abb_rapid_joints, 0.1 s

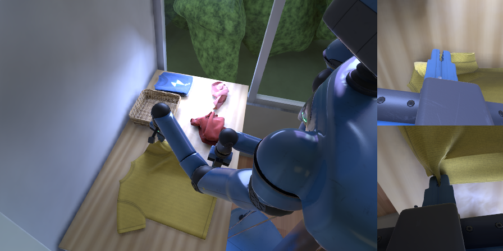R joints -35 -10 123 0 -106 -75, 336 -39 50, 11 7 -99, 93 34 13, 4. L joints -20 31 77 4 -97 -66, 612 2 97, 15 -13 -98, -99 -5 -14, 4. Torso joints 661. Base. Camera 90 542 1036, 37 -54 -75, -80 -59 3
T_ROB_R: MoveAbsJ [-34.7,-9.8,122.9,-0.1,-105.6,-75.3], vmax, fine, tool0;
T_ROB_R: g_MoveTo 3.9;
T_ROB_L: MoveAbsJ [-20.3,31.0,77.1,4.0,-97.5,-66.3], vmax, fine, tool0;
T_ROB_L: g_MoveTo 3.6;
Set_torso [660.5];
Set_base [0.0,0.0,0.0];

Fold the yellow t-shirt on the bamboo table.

T_ROB_R: MoveAbsJ [-36.7,-10.1,124.4,-0.8,-105.5,-72.9], vmax, fine, tool0;
T_ROB_R: g_MoveTo 1.5;
T_ROB_L: MoveAbsJ [-18.2,27.8,85.2,5.8,-99.8,-64.0], vmax, fine, tool0;
T_ROB_L: g_MoveTo 1.3;
Set_base [0.0,0.1,0.0];
